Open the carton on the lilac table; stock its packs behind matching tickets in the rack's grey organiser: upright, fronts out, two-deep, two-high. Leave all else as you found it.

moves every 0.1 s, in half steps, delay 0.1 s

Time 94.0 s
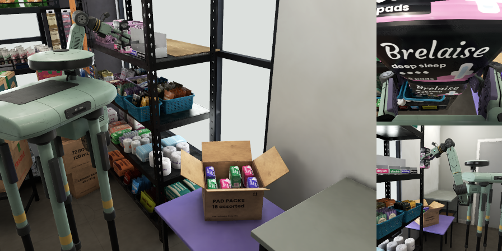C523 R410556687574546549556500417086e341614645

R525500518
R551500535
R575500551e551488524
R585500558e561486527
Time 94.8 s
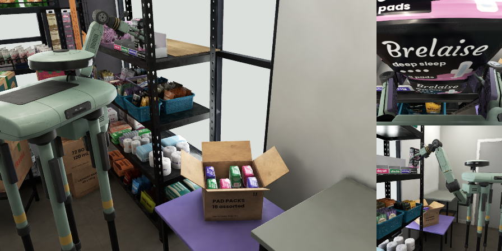C523 R437556705574547549555500417086e361608652

R561514542499498503500
R548524532496500506500
R536532524496500506500
R529534518496500506500
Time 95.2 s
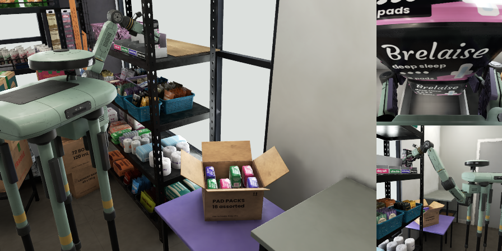C523 R448559713572550548556500417086e369606653

R518532512
R509526505
R501514502
hold
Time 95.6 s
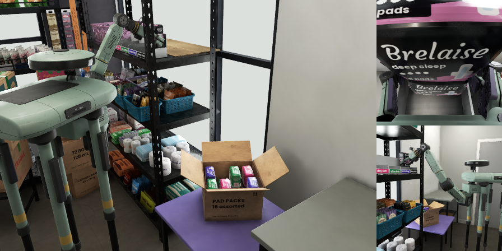C523 R453566716571552547556500417086e371609655

hold
hold
hold
R500502500499500503520
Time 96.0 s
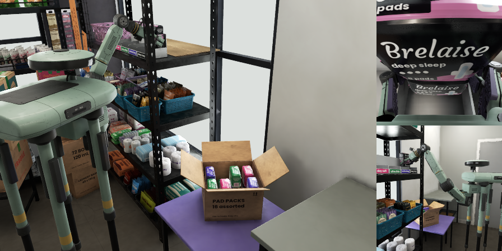C523 R453566716571552547556500417086e370609655

hold
R500500500500500500500
R500500500
hold
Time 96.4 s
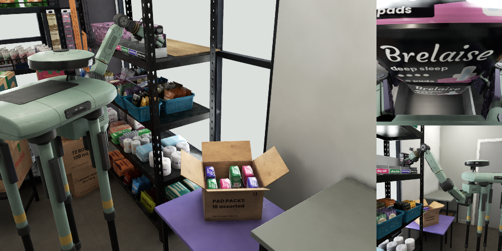C523 R453566716570553547556500417100e371609655

hold
hold
hold
hold
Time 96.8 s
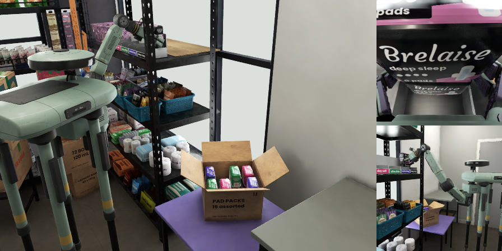C523 R453566716570553547556500417106e371609655

hold
R497500499
R482498488
R465496478
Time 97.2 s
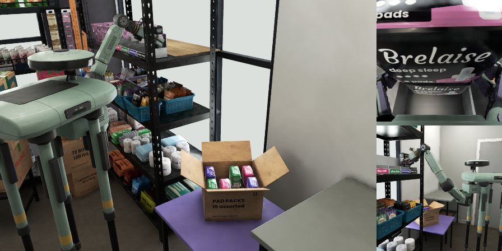C523 R452566716570553547556500417106e369609655

R456494473
R455496471
R455496469
R447492466
